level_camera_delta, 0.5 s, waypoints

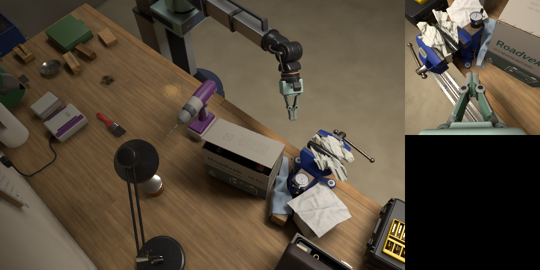R 232 1043 698, 6 73 -69, -99 -1 -10, 0. Camera 1225, -8 85 52, 100 9 0

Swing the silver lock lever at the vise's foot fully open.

R518587442497501498500
